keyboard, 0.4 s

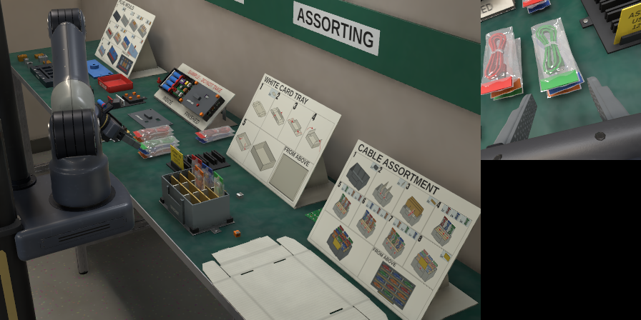R -360 933 2056, 65 67 35, 48 -1 -88, 66. Base. Camera 1000, 0 44 90, 100 0 0

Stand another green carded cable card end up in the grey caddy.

> d18 f18 w12
